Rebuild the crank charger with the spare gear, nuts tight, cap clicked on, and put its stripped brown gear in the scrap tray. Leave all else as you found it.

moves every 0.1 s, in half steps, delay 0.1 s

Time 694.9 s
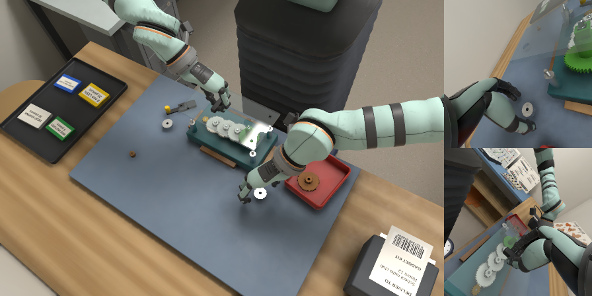C559 R481646362506600499584494446007t513528604i518548605m504549605e417581429 L503669320500600500592500539054t513494605i518427606m503427606e595603329

R500500500504500496500
R500502500
R501506501
R500506503
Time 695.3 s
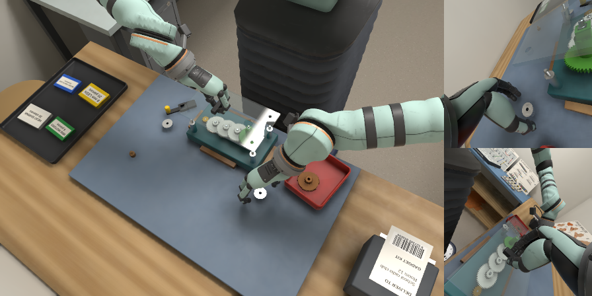C559 R481647362508600501584493446007t513528604i518548605m504549605e417582428 L503669320500600500592500539054t513494605i518427606m503427606e595603329

R500506503
R500506503
R500506503
R501506501
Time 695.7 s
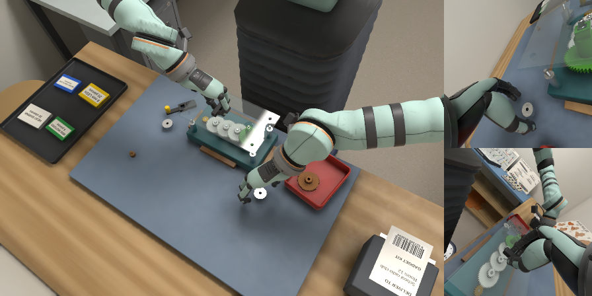C559 R481649362508600501584494446007t513528604i518548605m504549605e417584428 L503669320500600500592500539054t513494605i518427606m503427606e595603329

R501506501
R500504503
R502504504
hold
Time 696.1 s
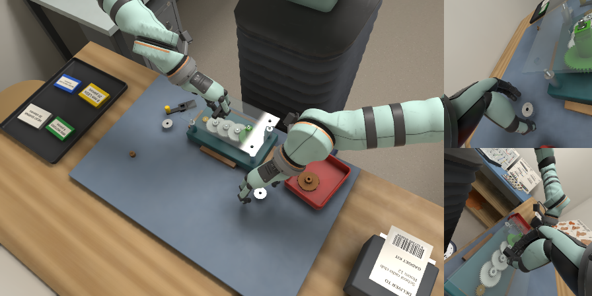C559 R481652362508600501584494446007t513528604i518548605m504549605e417585428 L503669320500600500592500539054t513494605i518427606m503427606e595603329

R501498501
hold
hold
hold
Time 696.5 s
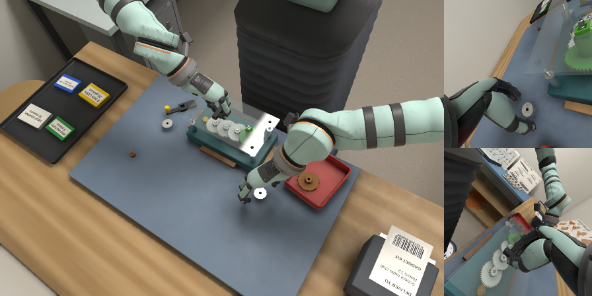C559 R481652362508600501584494446007t513528604i518548605m504549605e417585428 L503669320500600500592500539054t513494605i518427606m503427606e595603329

hold
R500500503
R500504503
R501506501
R501506501
R500506503
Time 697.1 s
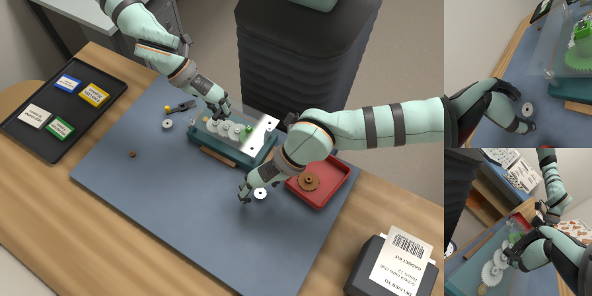C559 R481654362508600501584494446007t513528604i518548605m504549605e418587428 L503669320500600500592500539054t513494605i518427606m503427606e595603329

R500506503
R501506501
R501506501
R500506503
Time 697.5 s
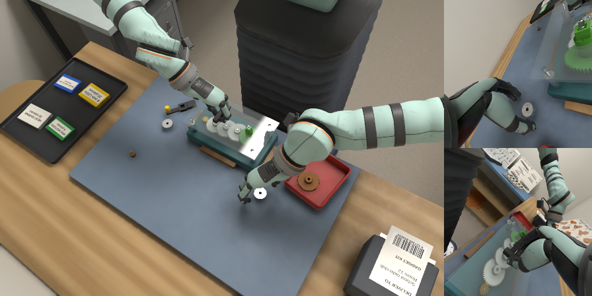C559 R481656362508600501584493446007t513528604i518548605m504549605e418588428 L503669320500600500592500539054t513494605i518427606m503427606e595603329

R500508503
R502506504
R502502504
R501498501t501512496
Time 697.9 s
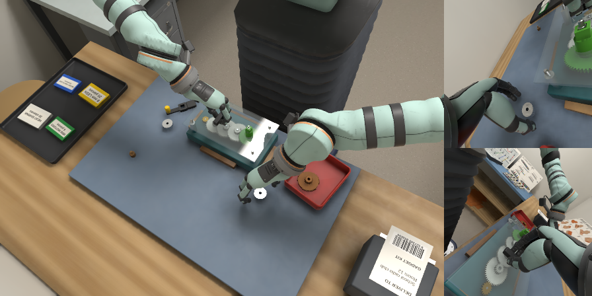C559 R481658362508600501584493446007t513528604i518548605m504549605e418590428 L503669320500600500592500539054t513494605i518427606m503427606e595603329

hold
hold
Rt501509498i499494498m500497499 L500506503t500496500i500502500m500503500
Rt500503499i500498499m500499499 L500516503t500491500i500507500m500509500
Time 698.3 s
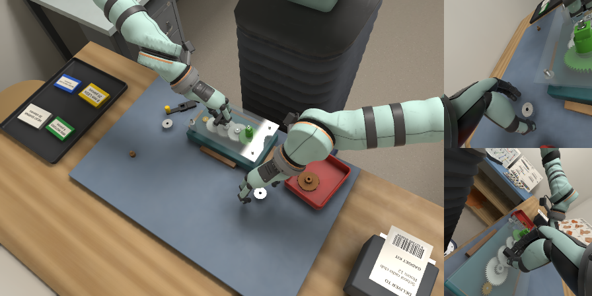C559 R481658362508600501584494446007t513528604i518548605m504549605e418590428 L503670320500600500592500539054t513494605i518427606m503427606e595604329

Rt500499500i500501500m500501500 L500518503t500487500i500511500m500512500
Rt500499500i500501500m500501500 L500514503t500488500i500511500m500513500
Rt500498500i500502500m500502500 L501506501t500489500i500512500m500513500
R500496503t500498500i500502500m500503500 Lt500490500i500512500m500506500
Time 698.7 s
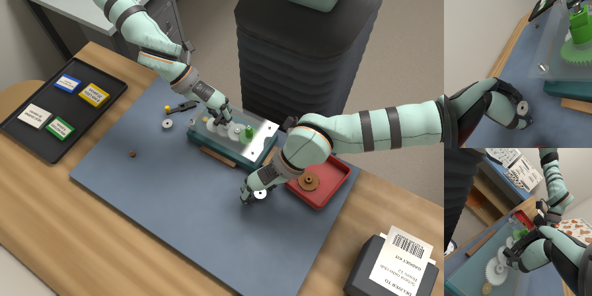C559 R481658362508600501584493446011t513527605i518550606m504550605e418590428 L503674320500600500592500539027t513480605i518440606m503442606e595606330

R500484503500498500500t500494500i500507500m500506500 Lt500497500i500507500m500506500
R497472503500496500500t500489500i500512500m500511500e498478496 Lt500498499i499503499m500503499
R485470505500486503500t500485500i500516500m500515500e497482500 Lt500491497i499506498m500505498
R466474510500476503500t500484500i500517500m499517500 L500498503t501487496i499507497
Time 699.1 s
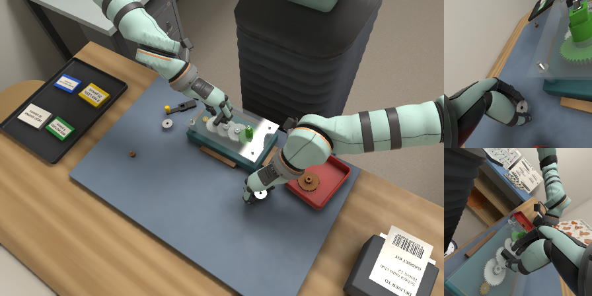C559 R481654362508600501586494449026t513520605i518558606m504558605e417586428 L503674320500600500592500539023t513480605i518444606m503445606e595606330

R441482516500470503500
R417490521499468504500 Lt501487497i500508498m501505498
R406500524500470503500
R406510524500470503500
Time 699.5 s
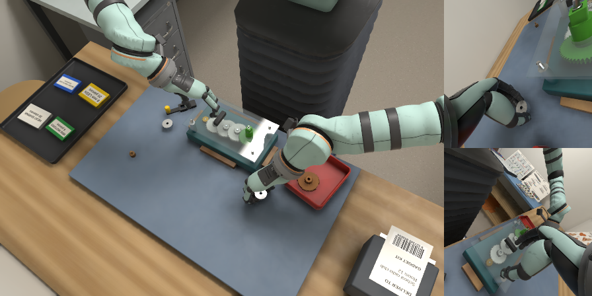C559 R463652366505600502596496472054t513506605i518572606m503572605e415588435 L503674320500600500592500539022t513479604i518445605m503445606e595606330

R417528521499468504500
R428546518499470504500
R452558513499470504500e514530483
R473560508499468504500
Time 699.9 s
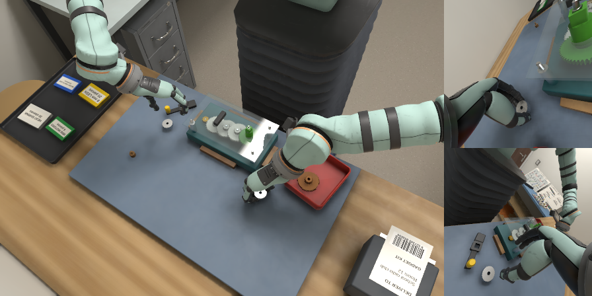C559 R448659369503600501600497493054t513506605i518573606m503572605e416593435 L503674320500600500592500539022t513479604i518445606m504445606e595606330

R487548505499470504500
R497530503497472506500
R502514504499482504500
hold
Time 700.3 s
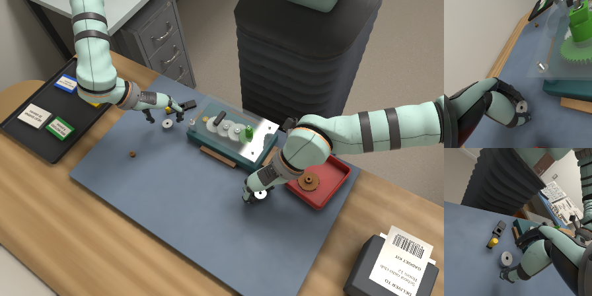C559 R446669370500600500599500516054t513506605i518573606m503572605e419598430 L503674320500600500592500539022t513479604i518445606m504445606e595606330

hold
hold
hold
hold
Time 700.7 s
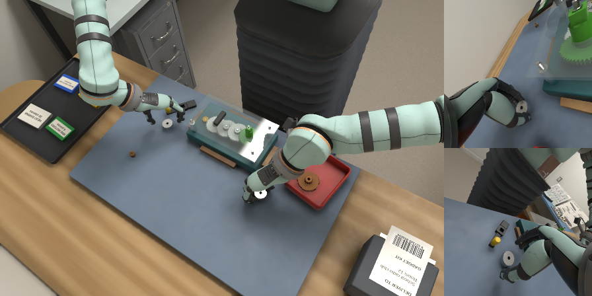C559 R446669370500600500599500516054t513506605i518573606m503572605e419598430 L503674320500600500592500539022t513479604i518445606m504445606e595606330

R501496499
hold
hold
hold
R500508503t500506500i500496500m500494500 L501484501500494500500e498490496
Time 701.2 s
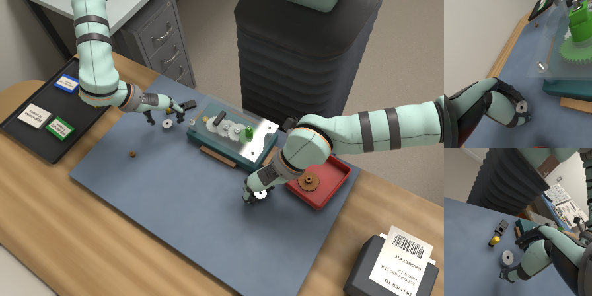C559 R446669370500600500599500516054t513506605i518573606m503572605e419598430 L503674320500600500592500539022t513479604i518445606m504445606e595606330

R499516504t500511500i500490500m500489500 L500470503500486500500
R502518504t500512500i500489500m500488500 L500462506500478500500
R502516504t500511500i500489500m500488500 L502460507500470500500
R500508503t500510500i500487500m500488500 L499460510500468500500
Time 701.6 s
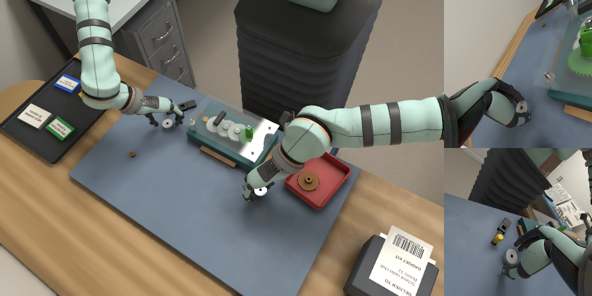C559 R446673370500600501599500516035t513516605i518563606m503562605e420601430 L503668321500600500586500550022t513479604i518445606m504445606e595605330

Rt500510500i500493500m500494500 L498460514500468500500t502485496i499508497m500506498
Rt500504500i500493500m500495500 L496462519500466500500t502484496i499509497m500507498
Rt500505498i500496498m500498498 L495466523500466500500t502482495i499510497
Rt501511496i499492497m500496498 L497470527499468499500
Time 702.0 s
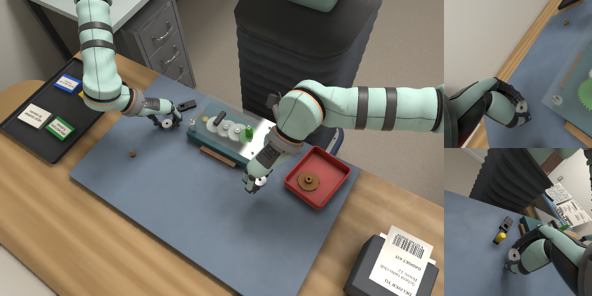C559 R446674370500600500599500516023t513520605i518556606m503555606e421601430 L502659324499600501568500573021t513479604i518445605m503445606e592605329

Rt501517494i499489496m500495497 L497472530499468499500
Ri499490497 L494476533500466500500i499511497
Ri500489497m500494499 L494482538500466500500
Rt501516496 L494488538499468499500e454512506
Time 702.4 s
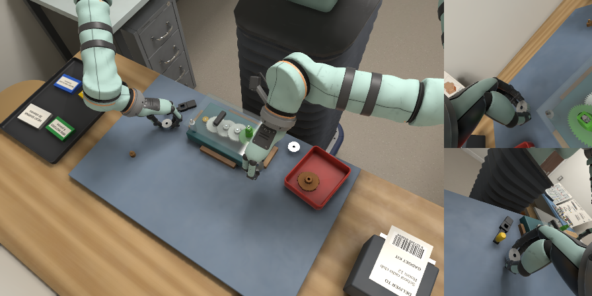C559 R446674370500600500599500516021t513522604i518556605m503554605e420601430 L501654331499600500547500588021t513478604i518445605m503445606e585609330

Rm501494498 L494492538500468497500
L495496534501468499500
L497502527500470500500
L499502516500480500500
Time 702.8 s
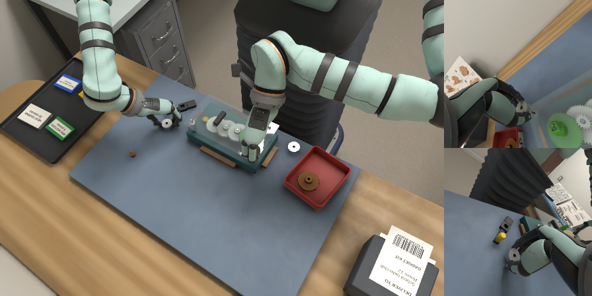C559 R446674370500600500599500516021t513521604i519555605m504554605e421601430 L500654338500600500525500597021t513478604i518445605m503445606e575612332

L502500507t501488497i499507498m500506498
hold
hold
Li500508498
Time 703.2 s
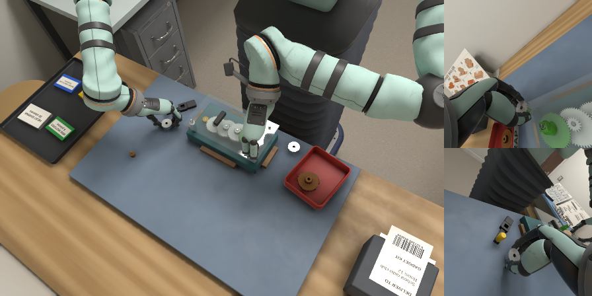C559 R446674370500600500599500516021t513521604i519555605m504554605e421601430 L500654339500600500522500598021t514478604i517444605m503445606e574612333

hold
hold
L500500500
L500502500
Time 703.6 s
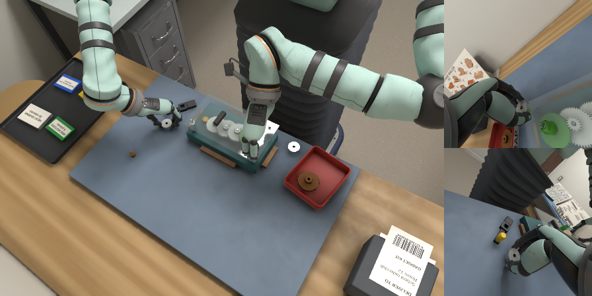C559 R446674370500600500599500516021t513521604i519555605m504554605e421601430 L500655339500600500522500598021t514478604i518444606m503445606e574612333

L500504500
L501504501
L501504501
Rt502517496 L501502501
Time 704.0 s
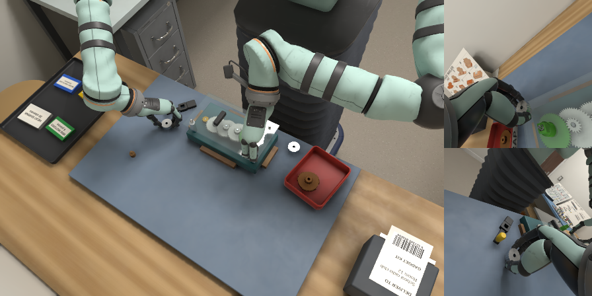C559 R446674370500600500599500516021t513521604i519555605m504554605e421601430 L499656339500600500522500598021t514478604i518444606m503445606e574613333

hold
hold
L501498501500546500500
L501498501500590500500t500487497m501505498
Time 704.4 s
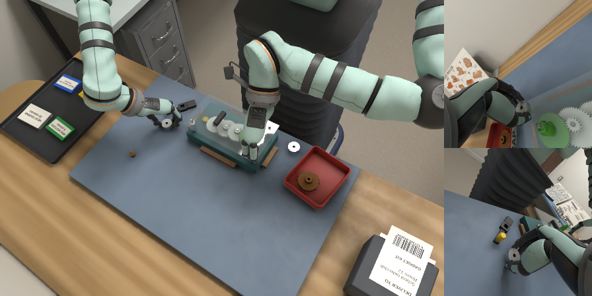C559 R446674370500600500599500516021t513521605i519555605m504554605e421601430 L499657339500600501527499596021t514479604i518445606m503445606e578612332

L503498503500606500500e576450475
L503498503500608500500t499485496i499509498m501506498
L503498503501610501500t500483495i499510497m500507497
L503500503501608501500i499511497
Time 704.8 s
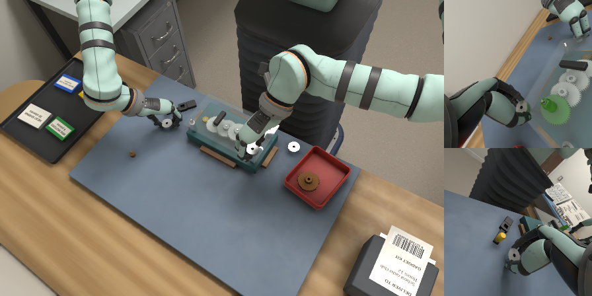C559 R446674370500600500599500516021t513521605i519555605m504554605e421601430 L499657339501600500592499538021t513478604i518444606m503445606e591601328

L503500503501604501500
L503498500501598501500
L501498499501596501500
L501498499503600500500
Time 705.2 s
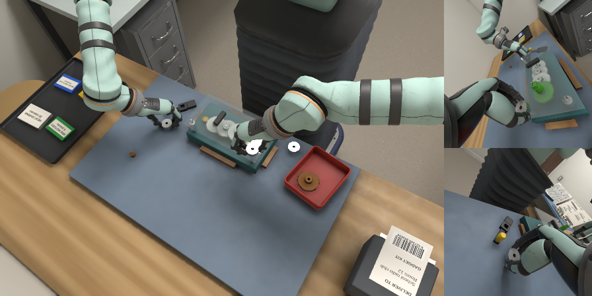C559 R446674370500600500599500516021t513521605i519555605m504554605e421601430 L500657339501600499596499472021t513478604i518444606m503445605e590591325

L501498501503604500500
L501498501501606501500
L501498501501608501500
L501498501501608499500
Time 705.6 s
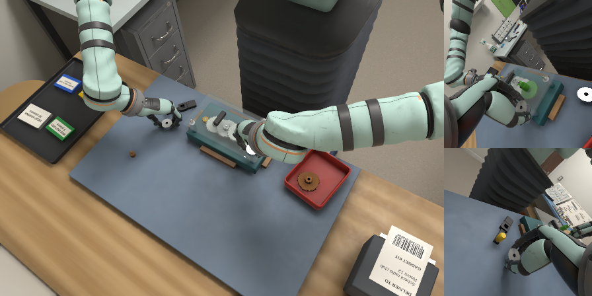C559 R446674370500600500599500516021t513521605i519555605m504554605e421601430 L500657339499600500538500407021t513478604i518444606m502445605e576596326

L500498503499608499500
L500498503499608499500
L501496501499606499500
L501498501499606499500
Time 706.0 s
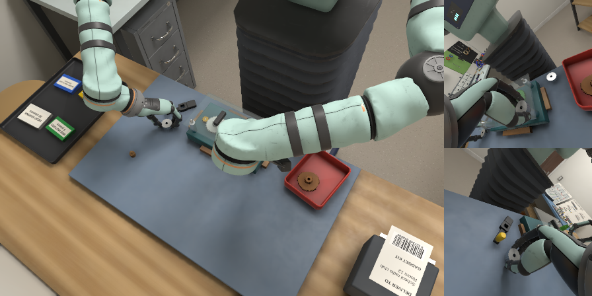C559 R446674370500600500599500516021t513521605i519555605m504554605e420601430 L500657339499600500458500409021t514478604i518444606m502445605e556595330

L500498503499608499500t499484495m501507498
Rt503517495m500495498 L501496501499608499500
L501496501499576499500
L500498503499532499500
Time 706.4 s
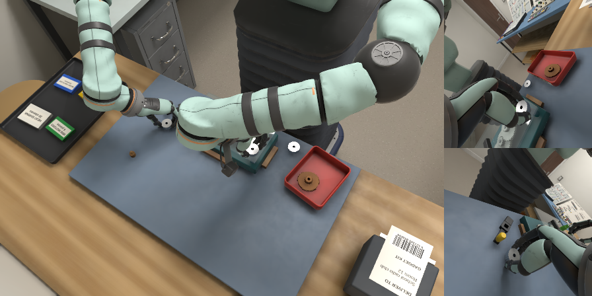C559 R445674370500600500599500516021t514521605i519555606m504554605e420601430 L500657339500600501409500459021t513478604i518444606m503445606e546594335

hold
hold
R501484501499494499500 Lt499485496i500510497
R504470501499484499500 L503496503500494500500t499493499i500505499m500503499
